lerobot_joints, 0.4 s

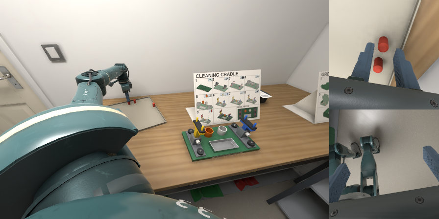R joints -4 124 30 113 131 -97 36, 329 -319 321, 0 0 -100, 0 -100 0, 110. L joints 84 79 -92 34 -83 84 -62, 326 754 55, 0 -1 -100, 29 96 0, 30. Torso joints 326. Base. Head 49 37. Camera 86 66 468, 52 61 -60, 76 -65 0
{"right_j1.pos": -3.8, "right_j2.pos": 124.2, "right_j3.pos": 30.2, "right_j4.pos": 112.7, "right_j5.pos": 131.3, "right_j6.pos": -96.5, "right_j7.pos": 35.7, "right_grip.pos": 100, "left_j1.pos": 83.6, "left_j2.pos": 79.0, "left_j3.pos": -92.5, "left_j4.pos": 34.3, "left_j5.pos": -83.1, "left_j6.pos": 84.2, "left_j7.pos": -61.6, "left_grip.pos": 27, "t1.pos": 326.2, "forward.pos": 0.0, "left.pos": 0.0, "turn_left.pos": 0.0, "pan.pos": 49.4, "tilt.pos": 37.2}

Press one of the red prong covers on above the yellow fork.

{"right_j1.pos": -3.9, "right_j2.pos": 124.2, "right_j3.pos": 30.2, "right_j4.pos": 112.7, "right_j5.pos": 131.3, "right_j6.pos": -96.5, "right_j7.pos": 35.7, "right_grip.pos": 100, "left_j1.pos": 80.2, "left_j2.pos": 78.7, "left_j3.pos": -92.8, "left_j4.pos": 34.3, "left_j5.pos": -80.5, "left_j6.pos": 81.6, "left_j7.pos": -61.2, "left_grip.pos": 27, "t1.pos": 326.1, "forward.pos": 0.1, "left.pos": 0.0, "turn_left.pos": 0.0, "pan.pos": 49.4, "tilt.pos": 37.2}
